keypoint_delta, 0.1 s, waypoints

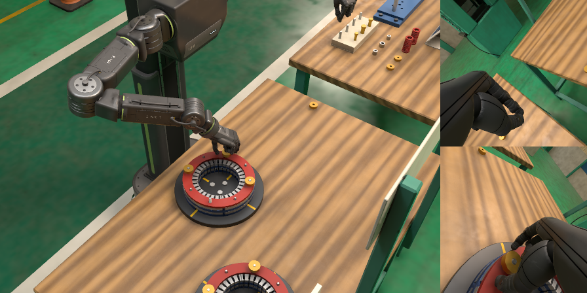R 10 1095 1025, -1 100 1, 100 1 9, 27, tips 13 12 104, 13 67 105, 6 36 62, -9 34 53, -18 33 48. L 412 934 1506, 0 100 0, -58 1 82, 0, tips 12 -33 103, 16 -42 105, 5 -37 57, -8 -34 51, -18 -34 46. Base. Camera 1172, -1 72 69, 100 1 0

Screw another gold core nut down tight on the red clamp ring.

R500499499510501471494499530t499500500i500500500m500500500r500500502l500500500 L500500500500500501500500501t500496499i500498500m500500501r500500500l500500500 B500500500
